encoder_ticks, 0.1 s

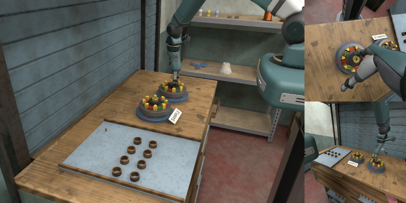R joints 34 55 87 39 -154, 518 -342 121, 30 -52 -80, -41 69 -60, 96, tips 15 -13 123, 21 107 124, 4 109 124. Torso joints 784. Base. Camera 271 846 571, 25 -85 -46, -95 -30 3
2434,2675,3034,2487,294,96,15,-13,123,21,107,124,4,109,124,784,0,0,2048

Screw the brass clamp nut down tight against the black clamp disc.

2435,2678,3027,2483,423,96,15,-13,123,21,106,124,4,106,125,784,0,0,2048
